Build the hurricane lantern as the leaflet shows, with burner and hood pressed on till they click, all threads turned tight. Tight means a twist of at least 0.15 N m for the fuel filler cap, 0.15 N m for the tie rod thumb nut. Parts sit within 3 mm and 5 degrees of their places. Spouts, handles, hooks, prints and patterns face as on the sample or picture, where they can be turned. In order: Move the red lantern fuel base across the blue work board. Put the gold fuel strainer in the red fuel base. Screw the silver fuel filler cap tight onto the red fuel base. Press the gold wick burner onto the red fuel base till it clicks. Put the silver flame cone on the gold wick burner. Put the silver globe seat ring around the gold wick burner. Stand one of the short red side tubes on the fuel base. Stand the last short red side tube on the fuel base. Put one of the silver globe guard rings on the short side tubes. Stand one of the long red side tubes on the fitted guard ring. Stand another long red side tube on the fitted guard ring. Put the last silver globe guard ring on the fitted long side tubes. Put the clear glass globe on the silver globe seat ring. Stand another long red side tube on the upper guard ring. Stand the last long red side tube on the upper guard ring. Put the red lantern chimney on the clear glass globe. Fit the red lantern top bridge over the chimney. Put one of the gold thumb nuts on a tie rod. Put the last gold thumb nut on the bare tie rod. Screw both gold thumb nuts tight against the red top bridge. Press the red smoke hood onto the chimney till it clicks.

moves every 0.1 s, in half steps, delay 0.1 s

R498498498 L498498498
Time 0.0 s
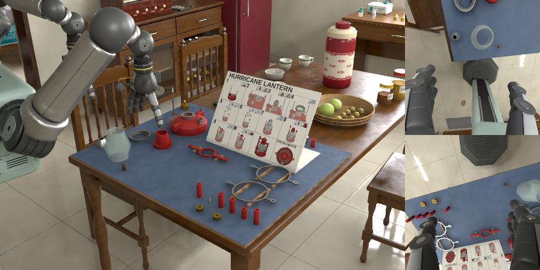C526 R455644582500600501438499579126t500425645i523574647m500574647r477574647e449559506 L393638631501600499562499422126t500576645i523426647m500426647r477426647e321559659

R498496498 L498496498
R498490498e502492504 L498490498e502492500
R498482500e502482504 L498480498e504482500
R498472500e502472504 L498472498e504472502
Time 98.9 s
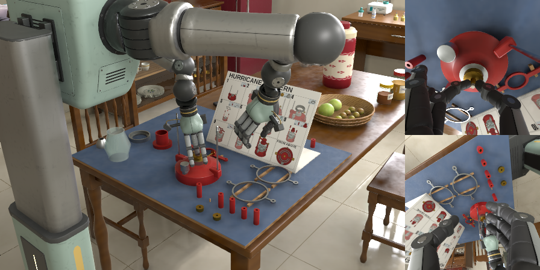C526 R539649550483593533412500453049t500466645i523532647m500533646r477533647e554554457 L495689604516599500492502600005t500513644i523415642m500490645r477422645e424587636

L498518498
L496524498
L496528498
L498534498
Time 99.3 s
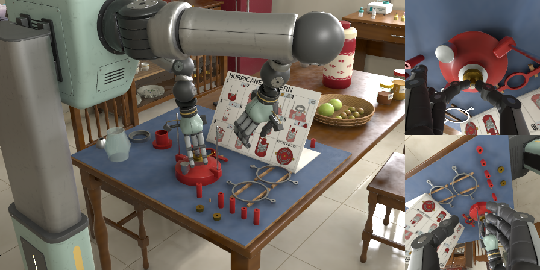C526 R538649550483593533412500453049t500466645i523532647m500533646r477533647e554554457 L495690604516599500492501600005t500512643i523415642m500490645r477422645e424587636

hold
hold
L498526496t500493498m500513495
L498518496t500498500m500505499
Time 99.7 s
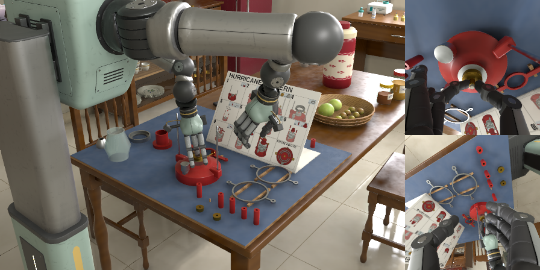C526 R538649550483593533412500453049t500466645i523532647m500533646r477533647e554554457 L495690604516599501492500600005t500512642i523415642m500489644r477422645e425587635

L498512496t500501500m500500501e504500498
L498506496
L498502496t500501500m500499500
L498494498t500501500m500498500
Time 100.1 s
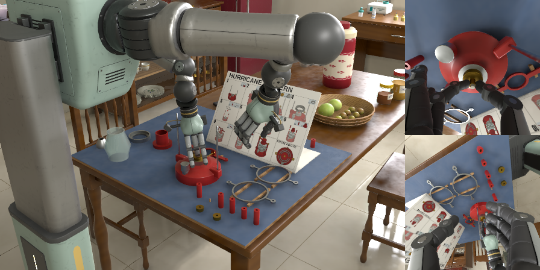C526 R539649550483593533412500453049t500466645i523532647m500533646r477533647e554555457 L495690604515599500492501600007t500513642i523415642m500489644r477422645e425586636

L498474498t500503500m500496500
L498454498t500507501i500494496m500493501r500492496
L496450498t500508502i500491494m500493501r500484491
L496460500i500490493m500494501r500484490
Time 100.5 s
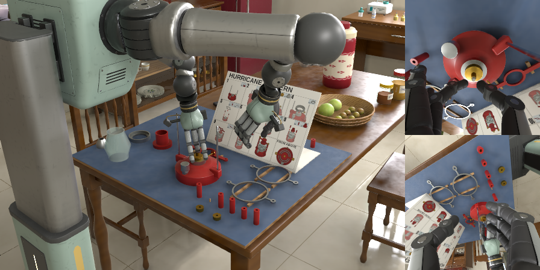C526 R539649550483593533412500453049t500466645i523532647m500533646r477533647e554554457 L495682604516599500492502600019t500519643i523411640m500482645r477415641e424582638

L496492500t500504502i500491493m500496501r500485490
L498518500i500492493r500490493
L498518500i500493494r500493495
Lr500497497
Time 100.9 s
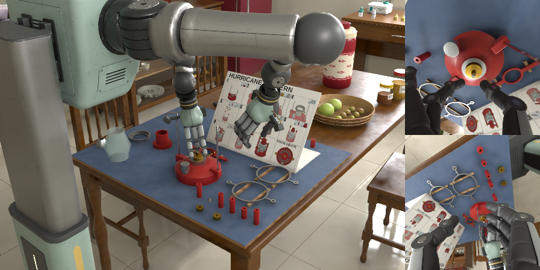C526 R539649550483593533412500453049t500466645i523532647m500533646r477533647e554554457 L495683604515599499492502600026t500523645i523402633m500479646r477400631e424583638

L496500500t500501500
Li500498499r500498498
Lr500498498
hold
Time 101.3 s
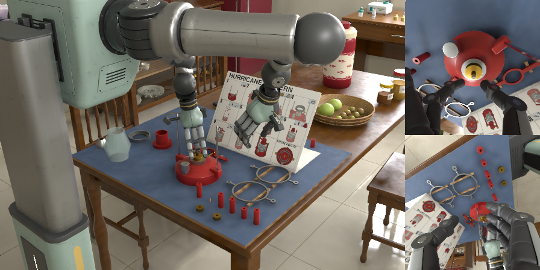C526 R539649550483593533412500453049t500466645i523532647m500533646r477533647e554554457 L495683604516599499492502600027t500524645i523397629m500479646r477401632e424583638

Lt500503501i500502501m500497501r500499499
Lt500515504i500507505m500484504r500505503
Lt500530505i500516511m500466504r500511508
Lt500543501i500516510m500460501r500519511
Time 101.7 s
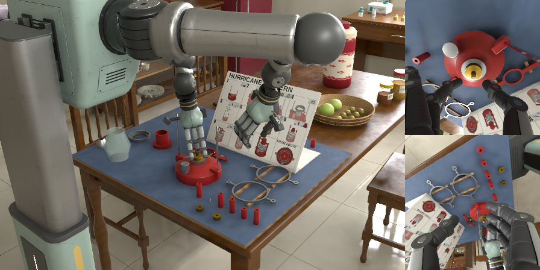C526 R539649550483593533412500453049t500466645i523532647m500533646r477533647e554554457 L495683604516599499492502600044t500531647i523405636m500469649r477406636e424583638

Lt500539497i500517508m500464496r500514507
Lm500477496
Lt500514496
Lr500502500
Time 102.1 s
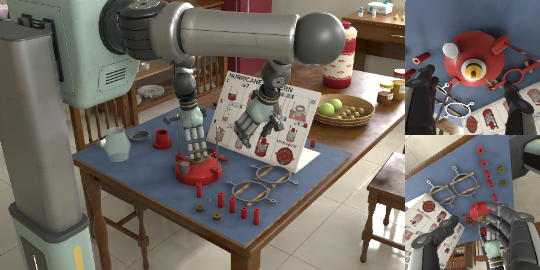C526 R539649550483593533412500453049t500466645i523532647m500533646r477533647e554554457 L495683604516599499492502600126t500571647i523426647m500428647r477424646e424583638

hold
L498484500t500498499i500503500m500504500r500506501
L498460500t500494499i500507500m500507499r500508500
L498428500t500491499i500510500m500510499r500510500
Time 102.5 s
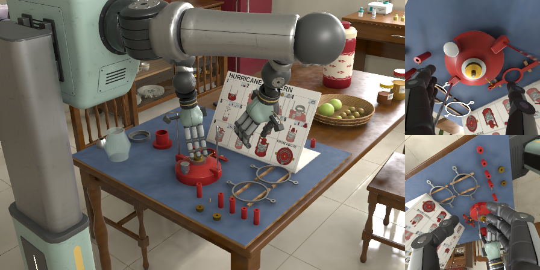C526 R539649550483593533412500453049t500466645i523532647m500533646r477533647e554554457 L495681604516599500492502600126t500573646i523428647m500428647r477428647e424583638

L496402500t500490500i500510500m500510500r500510500
L486392506500502502500t500491500i500510500m500510500r500510500e494428522
L468394517500504502500t500492500i500510500m500510500r500511500e483408526
L443414531500508502500t500494500i500511500m500511500r500511500e455422531
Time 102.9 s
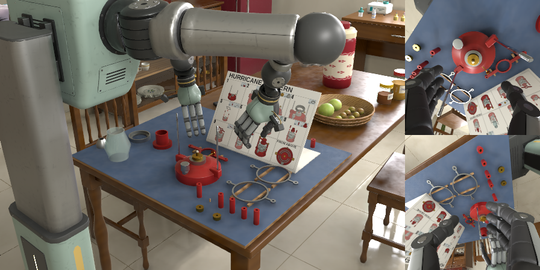C526 R539649550482593533412500453049t500466645i523532647m500533646r477533647e554554457 L493660605515599499493502600103t500562646i523441647m500441647r477441647e423571642

L415452548500512504500t500494500i500511500m500511500r500511500e429432535
L399480558500516506500t500494500i500511500m500511500r500511500e413454532
L391492564500516506500t500493499i500510500m500505500r500510500e397476530
L393498562500516504500t500491499i500504500m500505500r500505500e390488522
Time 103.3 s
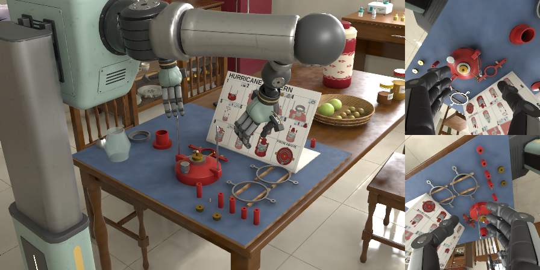C526 R539649550483593533412500453049t500466645i523532647m500533646r477533647e554555457 L475650615512599498503501600083t500555646i523454647m500454647r477454647e408556649

L393500562502516504500t500491500i500503500m500504500r500503500e390488514
L391498562502516506500t500497500i500501500m500501500r500501500
L393498562502516506500t500498500i500504500m500502500r500504500
L395500560502516506500t500501500i500501500r500501500
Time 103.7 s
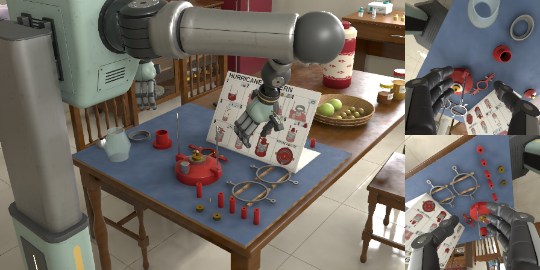C526 R539649550483593533412500453049t500466645i523532647m500533646r477533647e554554457 L451650630509600498515501599073t500548645i523458647m500457647r477458647e382553653

L393500562502516506500t500497500
L395500560502516504500t500495500
L395498560502516504500
L395498560502516506500t500498500i500501500m500502500r500501500
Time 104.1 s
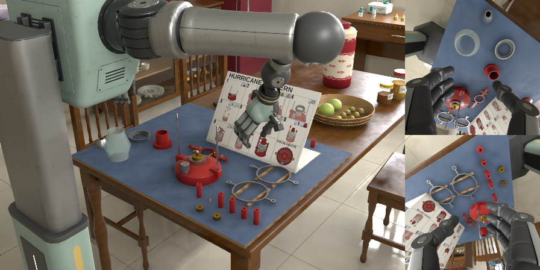C526 R539649550483593533412500453049t500466645i523532647m500533646r477533647e554554457 L425650645505600498529500596069t500545645i523459647m500458647r477460647e352554647

L395498562502516506500t500493499i500504499m500505499r500504499
L399508558502516504500t500499500i500501500m500501500r500500499
L401524556504514504500i500499500m500499500r500498500
L421552542504512504500t500501500
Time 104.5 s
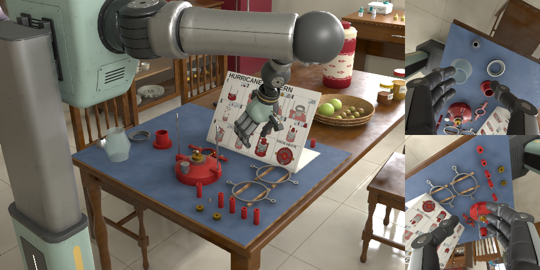C526 R539649550483593533412500453049t500466645i523532647m500533646r477533647e554554457 L405652657503600499539500592063t500542645i523461646m500461646r477461646e339555640

L451584527502508502500
L478608514i500499500
L494618504e540524525
L500614500
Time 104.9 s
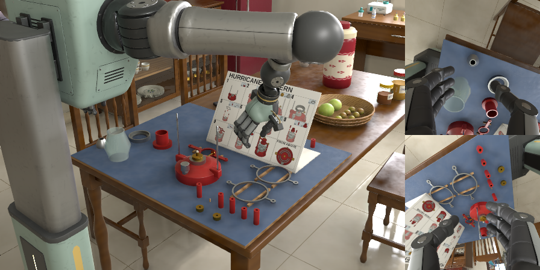C526 R538649550483593533412500453049t500466645i523532647m500533646r477533647e554554457 L395672663501600500543500590065t500542645i523460647m500460646r477459647e336559638

L502596498
L498580494
L498558496
L500532498
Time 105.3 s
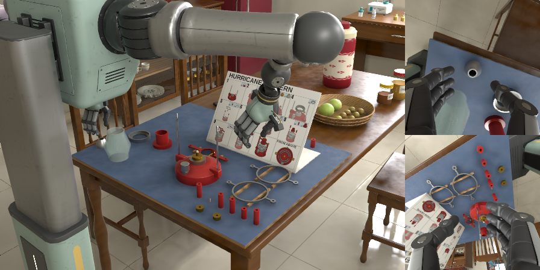C526 R539649550483593533412500453049t500466645i523532647m500533646r477533647e554554457 L395692664501600500543499590065t500542645i523459647m500460646r477459647e345566643

L500512498
hold
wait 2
L500498498
L502498498
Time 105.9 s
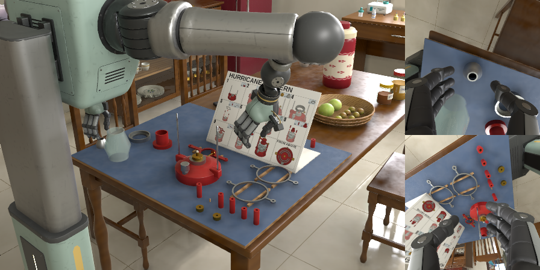C526 R539649550483593533412500453049t500466645i523532647m500533646r477533647e554554457 L395695664501600501543499590065t500542645i523459647m500460646r477459647e347568644

L504498496
hold
hold
hold
L498518498
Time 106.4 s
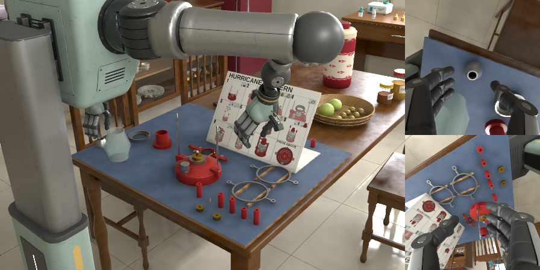C526 R539649550483593533412500453049t500466645i523532647m500533646r477533647e554554457 L396695663501600501543499590065t500542645i523459647m500460646r477459647e348568644

L496538500
L498546500
L500544500
L500536498
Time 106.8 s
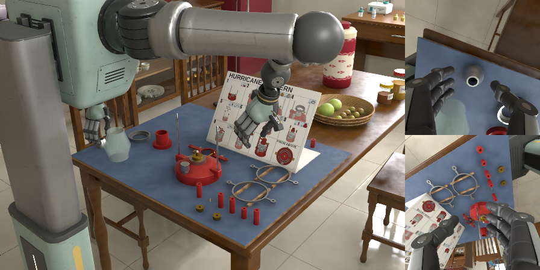C526 R539649550483593533412500453049t500466645i523532647m500533646r477533647e554554457 L396703663501600500543499590065t500542645i523459647m500460646r477459647e352573645

L498524498
L498512498
hold
hold
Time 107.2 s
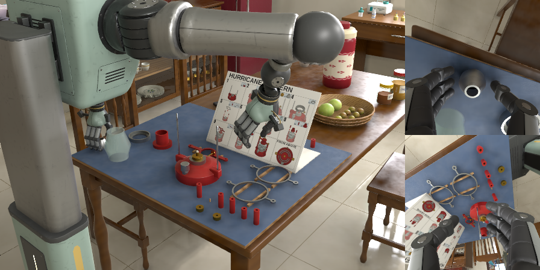C526 R539649550483593533412500453049t500466645i523532647m500533646r477533647e554554457 L396708663501600501543499590065t500542645i523459647m500460646r477459647e354576645

Lt500498500i500502500m500502500r500502500
Lt500495500i500505500m500505500r500505500
Lt500491500i500509500m500509500r500509500
Lt500489500i500511500m500511500r500511500
Lt500499500i500501500m500501500r500501500
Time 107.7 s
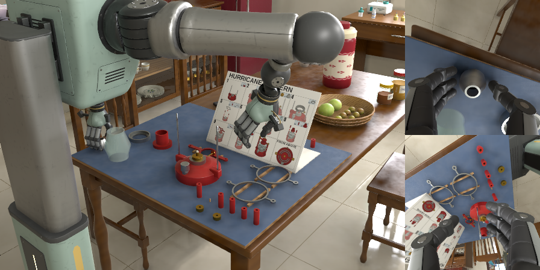C526 R539649550483593533412500453049t500466645i523532647m500533646r477533647e554554457 L396708664501600501543499590051t500535645i523467647m500467647r477467647e354575645

Lt500494499i500503500m500503500r500503500
Lt500498500i500503500m500502500r500502500
Lt500495500i500505500m500505500r500505500
Lt500498500i500501500m500501500r500501500
Lt500493498i500502499m500503499r500502499
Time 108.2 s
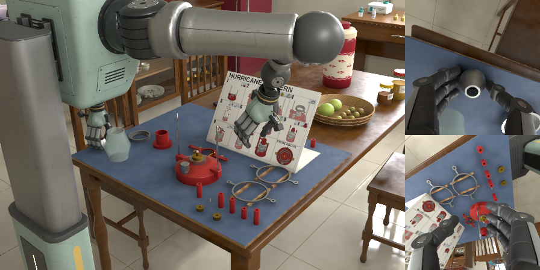C526 R539649550483593533412500453049t500466645i523532647m500533646r477533647e554554457 L396708664501600501543499590045t500532645i523471647m500469647r477470647e354575645

Lt500488497i500504499m500506499r500504499
Lt500487497i500505499m500508499r500506499
Lt500488497i500506499m500511498r500506499
Lt500488497i500506499m500514497r500505499
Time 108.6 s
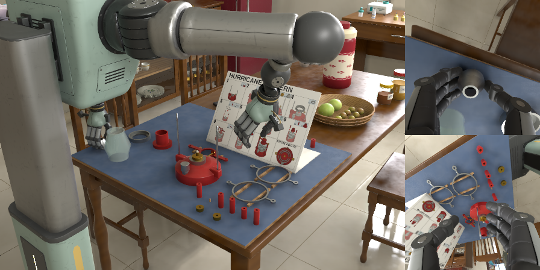C526 R539649550483593533412500453049t500466645i523532647m500533646r477533647e554554457 L396708664501600501543499590043t500528644i523474646m500468647r477474646e354575645

Lm500515497
Lt500490498
Lt500491498i500503499m500512498r500501500
L498494498t500492499i500502500m500510499r500500501
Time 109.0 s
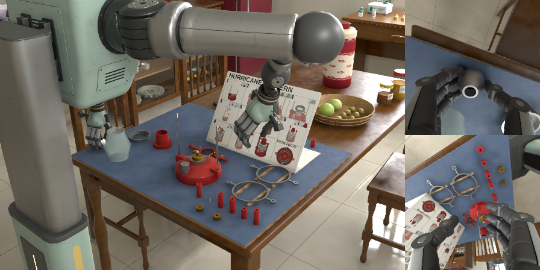C526 R539649550483593533412500453049t500466645i523532647m500533646r477533647e554554457 L396708664501600501543499590042t500528644i523476646m500468647r477477645e354575645

L498474500m500509499r500499501
L500448500t500493499i500501500
L500418498t500495499m500508498r500499500
L500398496t500497499i500500499r500498500
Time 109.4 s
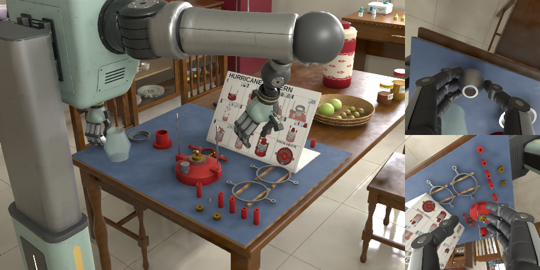C526 R539649550483593533412500453049t500466645i523532647m500533646r477533647e554554457 L396703664501600501543499590043t500528645i523475646m500468647r477477646e351572644

L500388496t500498499i500499500m500507498r500497500
L504386490500498500500m500506499
L519400466500488502500t500496499i500501500m500508499r500499500
L533422443498476502500t500492499i500503500m500510499r500502500
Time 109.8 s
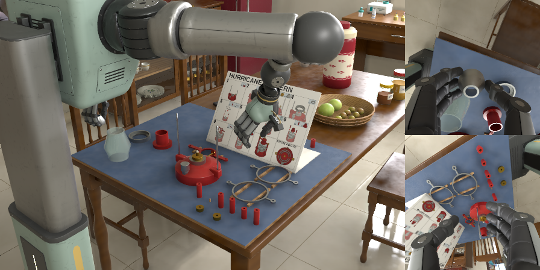C526 R538649550483593533412500453049t500466645i523532647m500533646r477533647e554554457 L396679662502600501542498591044t500530645i523474646m500468647r477474646e339563640

L548454421498468502500t500488497i500504499m500511498r500504499
L560482405498462500500
L562498401498460500500t500490498m500510498
L560500399498458500500t500493498m500509498r500500501e569514531
